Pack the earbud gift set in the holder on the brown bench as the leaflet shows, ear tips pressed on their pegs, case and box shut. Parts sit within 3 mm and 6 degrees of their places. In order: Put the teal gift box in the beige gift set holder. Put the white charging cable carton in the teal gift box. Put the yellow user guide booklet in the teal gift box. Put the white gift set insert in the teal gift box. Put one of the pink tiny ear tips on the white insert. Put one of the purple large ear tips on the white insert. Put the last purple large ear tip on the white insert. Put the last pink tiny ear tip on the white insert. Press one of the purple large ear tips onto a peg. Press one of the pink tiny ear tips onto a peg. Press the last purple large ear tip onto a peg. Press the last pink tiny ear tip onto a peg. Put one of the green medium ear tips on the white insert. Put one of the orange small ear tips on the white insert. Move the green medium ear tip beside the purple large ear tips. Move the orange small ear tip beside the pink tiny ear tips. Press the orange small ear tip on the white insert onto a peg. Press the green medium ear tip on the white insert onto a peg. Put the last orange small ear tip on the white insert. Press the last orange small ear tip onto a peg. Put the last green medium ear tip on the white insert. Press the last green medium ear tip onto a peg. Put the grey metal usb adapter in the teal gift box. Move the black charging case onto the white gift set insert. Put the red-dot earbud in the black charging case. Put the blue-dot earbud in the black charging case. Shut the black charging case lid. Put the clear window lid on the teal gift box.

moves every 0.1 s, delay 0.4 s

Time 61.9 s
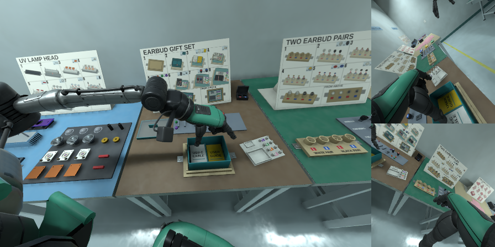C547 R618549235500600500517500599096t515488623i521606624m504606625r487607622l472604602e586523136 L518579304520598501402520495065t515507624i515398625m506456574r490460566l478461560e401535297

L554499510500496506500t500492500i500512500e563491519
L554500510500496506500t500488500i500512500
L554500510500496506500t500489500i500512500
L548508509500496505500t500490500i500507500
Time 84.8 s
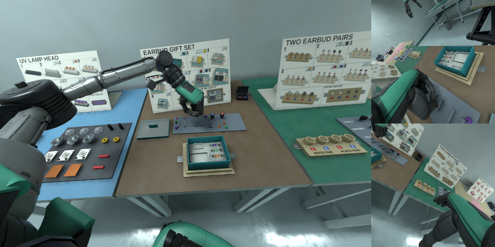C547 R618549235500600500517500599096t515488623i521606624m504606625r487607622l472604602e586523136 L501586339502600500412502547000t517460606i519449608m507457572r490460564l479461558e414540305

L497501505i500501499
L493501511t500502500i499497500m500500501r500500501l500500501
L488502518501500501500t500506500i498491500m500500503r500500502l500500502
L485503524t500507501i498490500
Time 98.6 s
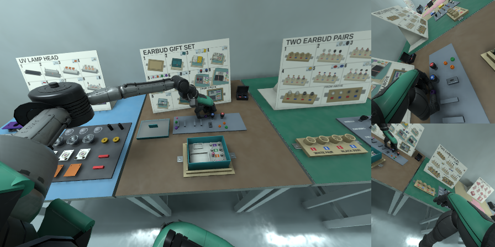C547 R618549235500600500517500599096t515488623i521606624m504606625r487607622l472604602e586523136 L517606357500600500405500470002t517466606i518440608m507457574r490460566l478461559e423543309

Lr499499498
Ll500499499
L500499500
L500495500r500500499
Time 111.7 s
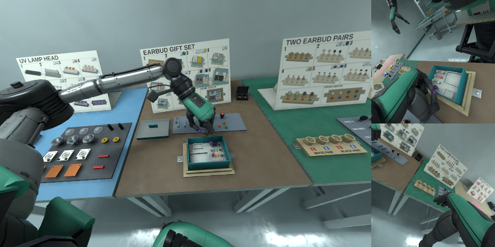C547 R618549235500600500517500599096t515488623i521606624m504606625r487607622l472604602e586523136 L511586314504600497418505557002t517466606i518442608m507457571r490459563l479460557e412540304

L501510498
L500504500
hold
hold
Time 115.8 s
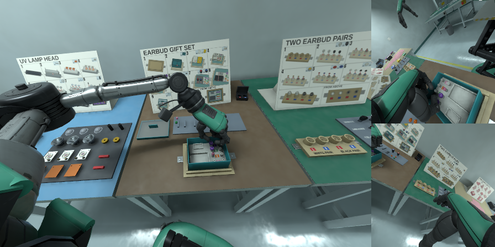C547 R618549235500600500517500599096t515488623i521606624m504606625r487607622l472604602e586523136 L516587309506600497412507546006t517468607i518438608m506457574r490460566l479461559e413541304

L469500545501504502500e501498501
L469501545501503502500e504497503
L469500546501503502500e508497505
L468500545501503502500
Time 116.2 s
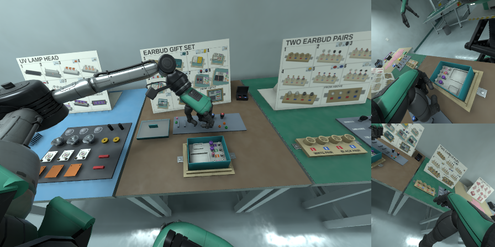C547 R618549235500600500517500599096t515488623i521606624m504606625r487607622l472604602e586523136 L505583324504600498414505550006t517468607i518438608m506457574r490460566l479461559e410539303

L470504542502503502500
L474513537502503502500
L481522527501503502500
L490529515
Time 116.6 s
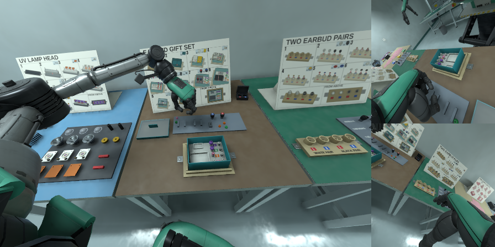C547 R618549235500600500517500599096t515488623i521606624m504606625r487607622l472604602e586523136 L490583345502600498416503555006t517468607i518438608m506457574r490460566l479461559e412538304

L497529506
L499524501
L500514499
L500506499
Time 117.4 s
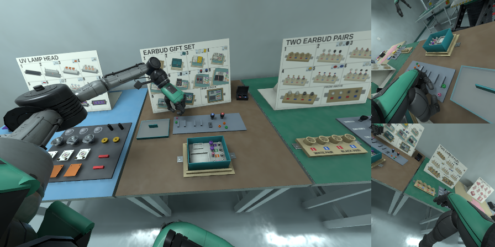C547 R618549235500600500517500599096t515488623i521606624m504606625r487607622l472604602e586523136 L482598357500600500418500558006t517468607i518438608m506457574r490460566l479461559e418544307

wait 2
L500504500500502500500e502498501
L501510499500504500500
L501515499500504500500
L501517499
L500516500500501500500
L500513500
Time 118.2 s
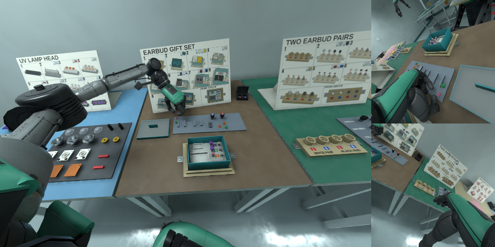C547 R618549235500600500517500599096t515488623i521606624m504606625r487607622l472604602e586523136 L482599357500600500419500559006t517468607i518438608m506457574r490460566l479461559e418543307

L500507500
hold
hold
hold
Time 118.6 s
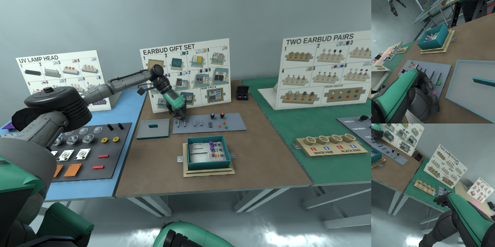C547 R618549235500600500517500599096t515488623i521606624m504606625r487607622l472604602e586523136 L482606357500600499421500562006t517468607i518438608m506457574r490460566l479461559e420546307

L499500500
L499499500t500497500i500502500
Lt500495500i500505500
hold
Li501505500
Li501505500
Lt500503499i500501499
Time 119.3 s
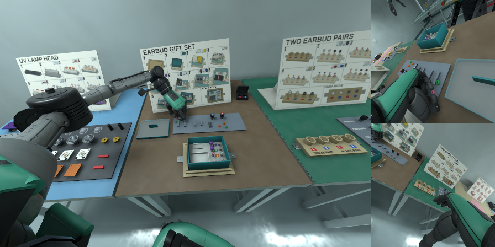C547 R618549235500600500517500599096t515488623i521606624m504606625r487607622l472604602e586523136 L482606357500600500421500562004t517467607i518439608m506457574r490460566l479461559e420546307

Lt501502499m500499499r500500499l500500499
Lt500499499i500502499m500499498r500500498l500500498
Lm500500498r500500497
Lm500500498
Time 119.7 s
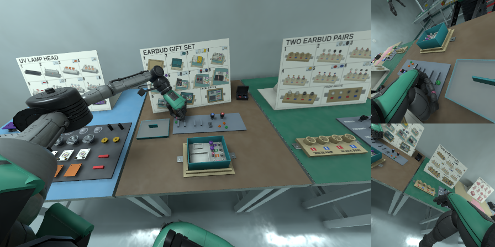C547 R618549235500600500517500599096t515488623i521606624m504606625r487607622l472604602e586523136 L482606357500600500421500562000t517465607i519444608m506457574r490460566l479461559e420546307

Ll500499499
L500499500
L500495500
L500489500
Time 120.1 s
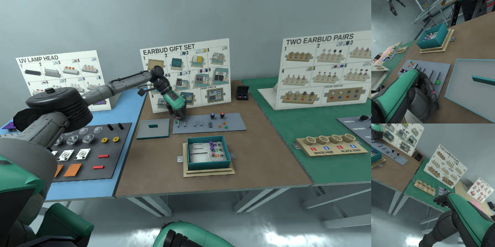C547 R618549235500600500517500599096t515488623i521606624m504606625r487607622l472604602e586523136 L482606357500600500421500562000t517465606i519445608m506457571r490460563l479461557e420546307

L500479500
L500471500
L501462498500499500500e495484500
L504460494500497500500e492483498
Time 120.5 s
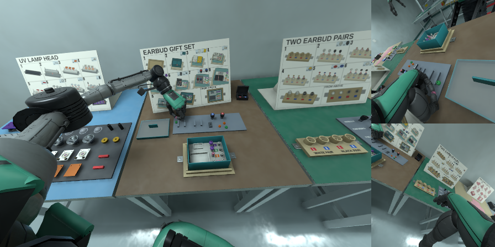C547 R618549235500600500517500599096t515488623i521606624m504606625r487607622l472604602e586523136 L482604357500600500421500562000t517465606i519445608m506456571r490460563l478460557e420545307

L513469482499492498500e484489494
L522483469498488497500e478496489
L527493460497484497500
L530496457497482496500
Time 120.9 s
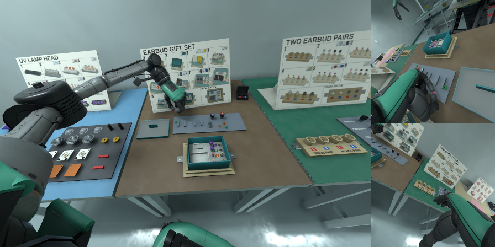C547 R618549235500600500517500599096t515488623i521606624m504606625r487607622l472604602e586523136 L483590356500600500420500560000t517465606i519445608m506456571r490460563l478460557e418540307

L531500455498481495500
L531500455498481495500
L531500455498481495500
L531500455498482495500e487496491
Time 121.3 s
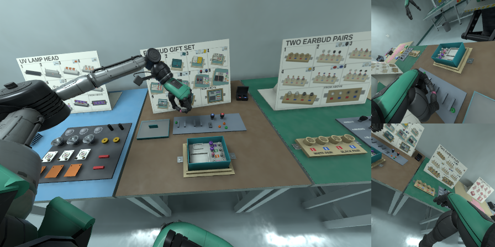C547 R618549235500600500517500599096t515488623i521606624m504606625r487607622l472604602e586523136 L493586341504600498410505543000t517465606i519445608m506456571r490460563l478460557e408539302

L529500457499483495500
L527500461500484495500
L522501468500486496500
L517504474499490497500
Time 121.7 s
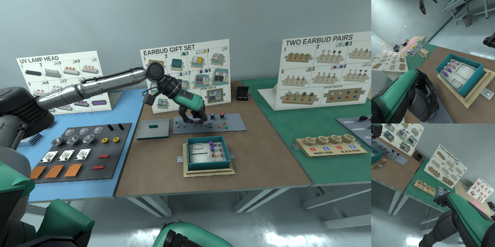C547 R618549235500600500516500599096t515488623i521606624m504606625r487607622l472604602e586523136 L506586323511599498402511517000t517465606i519445608m506456571r490460563l478460557e402539297

L510509484499494498500
L504513493
L501509499500499499500
L500503500
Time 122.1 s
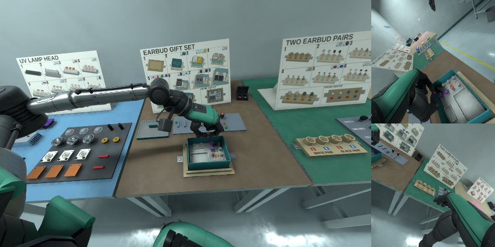C547 R618549235500600500517500599096t515488623i521606624m504606625r487607622l472604602e586523136 L515586311516599500401516500000t517465606i519445608m506456571r490460563l478460557e401538297

hold
hold
L500500500
hold
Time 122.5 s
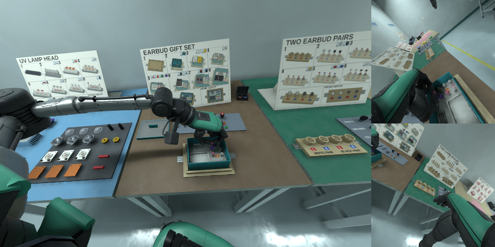C547 R618549235500600500517500599096t515488623i521606624m504606625r487607622l472604602e586523136 L517590308517598500402517496000t517465606i519445608m506456571r490460563l478460557e402540297

hold
L500500494
L501500486
L501501478
L501502474
L500506477
L500510484e501501500
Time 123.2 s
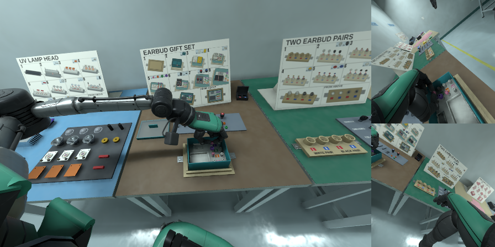C547 R618549235500600500517500599096t515488623i521606624m504606625r487607622l472604602e586523136 L517590307517598500402517496000t517465606i519445608m506456571r490460563l478460557e402540297

L500512492
L500511497
L500509500
L501506501
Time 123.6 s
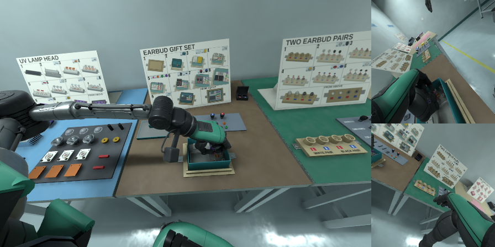C547 R618549235500600500517500599096t515488623i521606624m504606625r487607622l472604602e586523136 L517592298517598501402517496000t517465606i519445608m506456571r490460563l478460557e401541297

L502504501
L502503501
L501502501
L500501500
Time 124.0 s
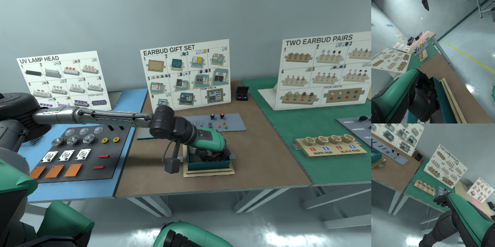C547 R618549235500600500517500599096t515488623i521606624m504606625r487607622l472604602e586523136 L517597296517598501402517496000t517465606i519445608m506456571r490460563l478460557e402542297

L500501500t501498500
hold
Li500502499
hold
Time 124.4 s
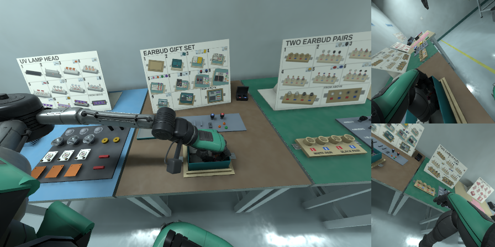C547 R618549235500600500517500599096t515488623i521606624m504606625r487607622l472604602e586523136 L518598297517598501402517496000t517465606i519445608m506456571r490460563l478460557e402543298

Li500501499
Lt500499500i500501500
Lt500501500i500499500
Lt500502500i500498500
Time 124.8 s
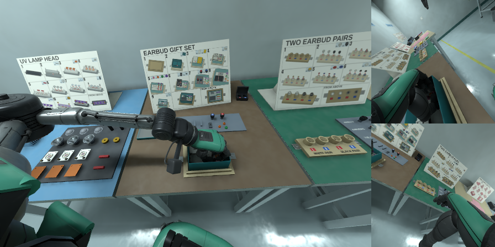C547 R618549235500600500517500599096t515488623i521606624m504606625r487607622l472604602e586523136 L518598297517598501402517496000t518465607i519445608m506456570r490460563l478460557e402543298

Lt500503500i500497500
Lt500503500i499497500
Li499495500m500500501r500500501l500500501
Lt500499500m500500502r500500502
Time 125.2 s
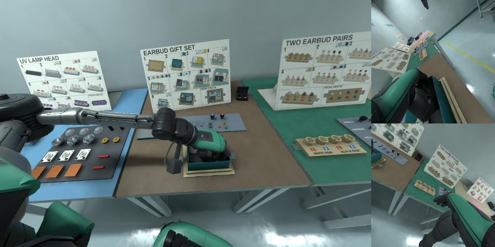C547 R618549235500600500517500599096t515488623i521606624m504606625r487607622l472604602e586523136 L518598297517598501402517496000t518465607i519445608m506456570r490460563l478460557e402543298

Lt500499500i500498500m500500502l500500502
Lm500500502r500500502
Lm500500502
Ll501501501
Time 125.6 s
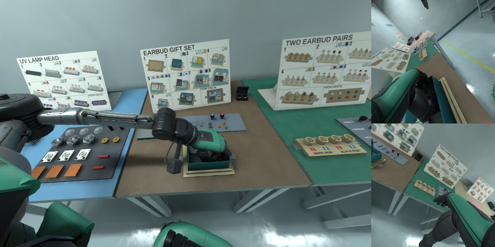C547 R618549235500600500517500599096t515488623i521606624m504606625r487607622l472604602e586523136 L518598297517598501402517496005t518468606i518441608m506456571r490460563l478460557e402543298

hold
L500499500
L499494499
L499486499
L499476500
L500470500
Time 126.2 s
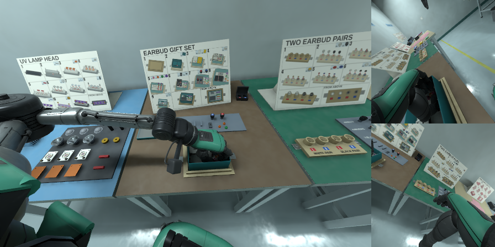C547 R618549235500600500517500599096t515488623i521606624m504606625r487607622l472604602e586523136 L518598297517598501402517496005t518468606i518439608m506457574r490460566l479461559e402543298

L500472500
L500479500
L500488500
hold
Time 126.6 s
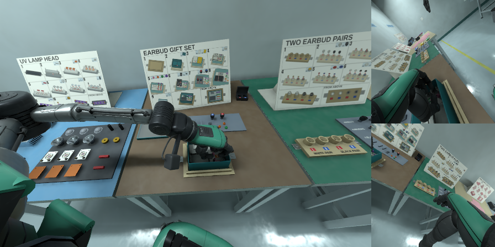C547 R618549235500600500517500599096t515488623i521606624m504606625r487607622l472604602e586523136 L518590297518598501402518496005t518468606i518439608m506457574r490460566l479461559e402540297

hold
hold
B499499505
B496497518
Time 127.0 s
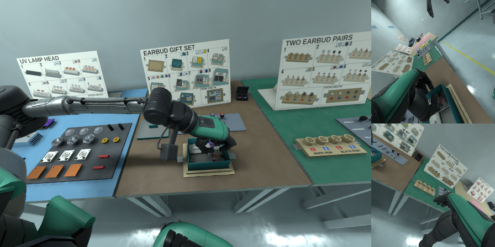C547 R618549235500600500517500599096t515488623i521606624m504606625r487607622l472604602e586523136 L518584297517598501402517496005t518468606i518439608m506457574r490460566l479461559e401538297

B492494535
B489491551
B487489562
B486488566
B486488562
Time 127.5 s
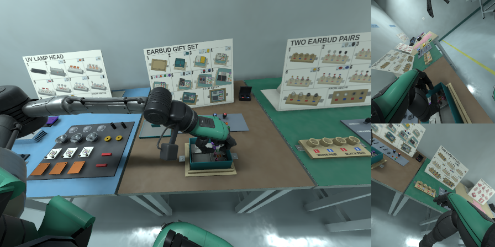C547 R618549235500600500517500599096t515488623i521606624m504606625r487607622l472604602e586523136 L518584296517598500402517496005t518468606i518439608m506457574r490460566l479461559e401538297

B489490552
B492494536
B496498517
hold
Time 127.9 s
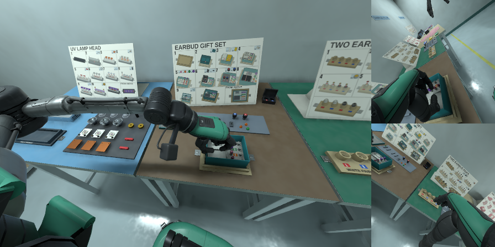C547 R618549235500600500517500599096t515488623i521606624m504606625r487607622l472604602e586523136 L518584297517598501402517496005t518468606i518439608m506457574r490460566l479461559e401538297

hold
hold
hold
L506500503500501501500
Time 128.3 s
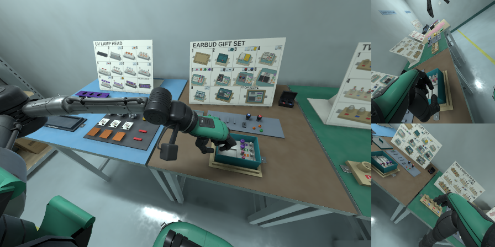C547 R618549235500600500517500599096t515488623i521606624m504606625r487607622l472604602e586523136 L518584297518598501402518496005t518468606i518439608m506457574r490460566l479461559e401538297

L513500507500503502500
L522500513500505504500
L530500517500506505500
L539500521500508507500
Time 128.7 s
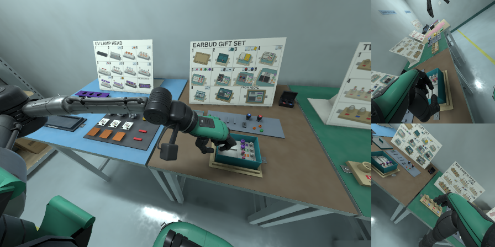C547 R618549235500600500517500599096t515488623i521606624m504606625r487607622l472604602e586523137 L518584297517599500402517496005t518468606i518439608m506457574r490460566l479461559e402538298

L544500523501509507500
L542500522501508507500
L534500518501507505500e545496512
L524500513502505504500
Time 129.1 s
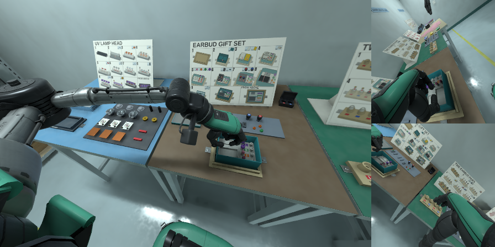C547 R618549235500600500517500599096t515488623i521606624m504606625r487607622l472604602e586523136 L528584302511599499401511503005t518468606i518439608m506457574r490460566l479461559e412538304

L516500509502503502500
L508500505
L502499502500500500500
hold
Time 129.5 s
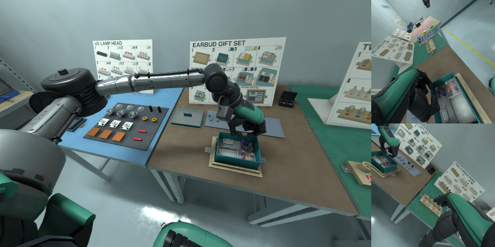C547 R618549235500600500517500599096t515488623i521606624m504606625r487607622l472604602e586523136 L543584310502600499401502515005t518468606i518439608m506457574r490460566l479461559e433538312

hold
L500500500
hold
Lt500501501i499499502
Lt500507508i497490511
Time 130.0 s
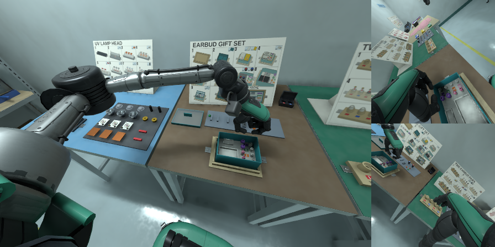C547 R618549235500600500517500599096t515488623i521606624m504606625r487607622l472604602e586523136 L546584312500600500401500516005t518468606i518439608m506457574r490460566l479461559e439537313

Lt501520517i497474517
Lt498536515i497465512
Lt499535507i500472503
Lt498523500i501483498
Lt498510499
hold
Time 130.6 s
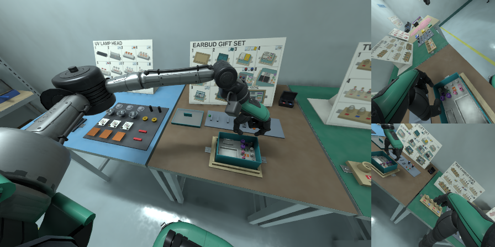C547 R618549235500600500517500599096t515488623i521606624m504606625r487607622l472604602e586523136 L546584312500600500401500516040t518489623i514411625m506456574r490460566l479461559e439537313

hold
hold
Lt500496502i500502501
Lt500490502i500512502
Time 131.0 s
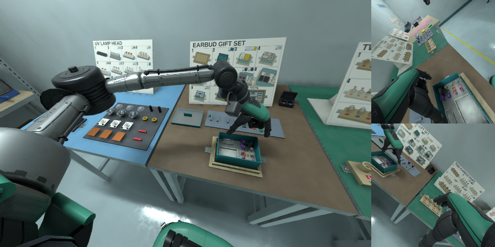C547 R618549235500600500517500599096t515488623i521606624m504606625r487607622l472604602e586523136 L546584312500600500401500516072t515512623i515395624m506456574r490460566l479461559e439537313

Lt500486501i500518502
Lt500489500
Lt500491499i500510499
Lt500490500i500511500
Lt500487500i500512500
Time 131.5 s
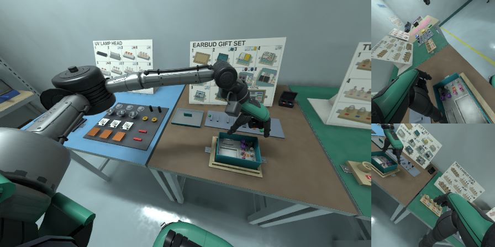C547 R618549235500600500517500599096t515488623i521606624m504606625r487607622l472604602e586523136 L546584312500600500401500516060t515504625i515403626m506456574r490460566l479461559e439537313

Lt500488500i500505500
Lt500497500i500501500
Lt500501500i500504500m500500499r500500499l500500499
Lt500501500i500503500m500500501r500500501l500500501
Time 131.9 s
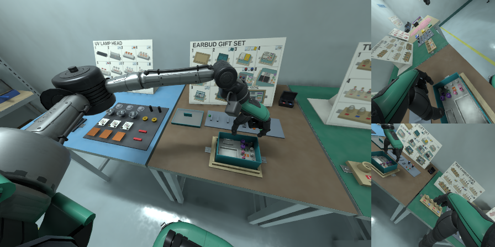C547 R618549235500600500517500599096t515488623i521606624m504606625r487607622l472604602e586523136 L546584312500600500401500516038t515491625i515419625m506456574r490460566l479461559e439537313

Lt500498500m500500501r500500501l500500501
Lt500496500i500502500m500500499r500500499l500500499
Lt500499500i500501500m500500499r500500499l500500499
Lt500497500i500503500m500500499r500500499l500500499
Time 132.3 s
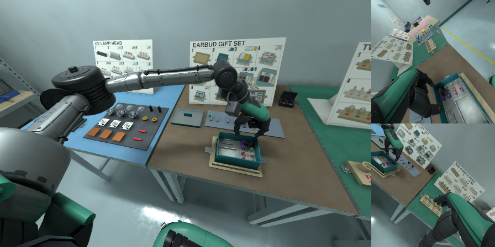C547 R618549235500600500517500599096t515488623i521606624m504606625r487607622l472604602e586523136 L546584312500600500401500516029t515485625i515425625m506456574r490460565l479461559e439537313

Lt500499500i500499500m500500501r500500501l500500501
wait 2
L500502500
L500504500
L500506500
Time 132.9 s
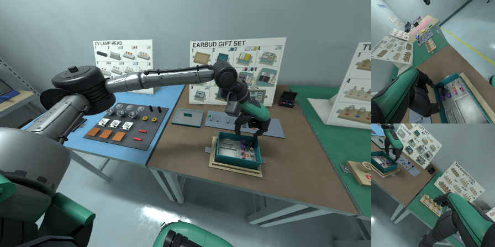C547 R618549235500600500517500599096t515488623i521606624m504606625r487607622l472604602e586523136 L546584312500600500401500516024t515481625i515426625m506457574r490460566l478461560e439537313

L500506500
L500505500
hold
hold
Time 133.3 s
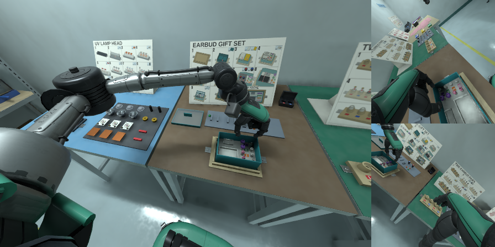C547 R618549235500600500517500599096t515488623i521606624m504606625r487607622l472604602e586523136 L546586312500600500401500516025t515481625i515426625m506457574r490460566l478461560e439538313

Lt500496500i500503500
Lt500494500i500505500
Li500505500
Lt500495500i500505500
Lt500495500i500505500
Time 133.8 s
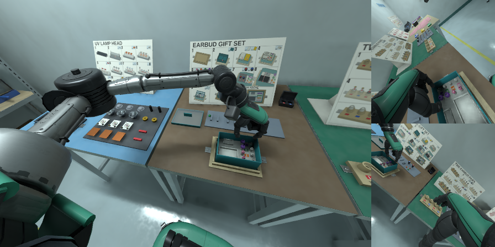C547 R618549235500600500517500599096t515488623i521606624m504606625r487607622l472604602e586523136 L546587312500600500401500516025t515481625i515426625m506457574r490460566l478461560e439538313

Lt500495500i500505500
Lt500495500i500505500
Lt500495500i500505500
Lt500495500i500506500
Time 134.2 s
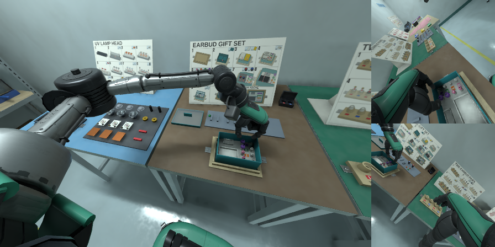C547 R618549235500600500517500599096t515488623i521606624m504606625r487607622l472604602e586523136 L546587312500600500401500516015t515474625i516432626m506457574r490460566l478461560e439538313

Lt499495500i500506500
Lt499495500i500506500
Lt500495500i501506500
Lt500494500i501506500
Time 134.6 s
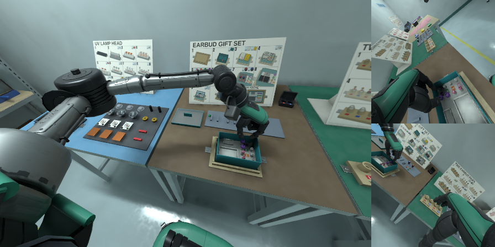C547 R618549235500600500517500599096t515488623i521606624m504606625r487607622l472604602e586523136 L546587312500600500401500516005t515468625i516438626m506457574r490460566l478461560e439538313

Lt500494499i501505499
Li500505499m500500499r500500499l500500499
Li500505499m500500498r500500498l501500498
Lm500500497r500500497
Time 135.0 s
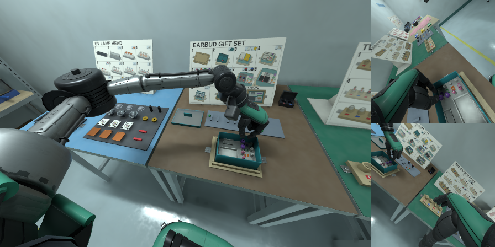C547 R618549235500600500517500599096t515488623i521606624m504606625r487607622l472604602e586523136 L546587312500600500401500516000t515462625i516444626m506457574r490460566l478461560e439538313

Lt501496499l500500498
hold
hold
hold
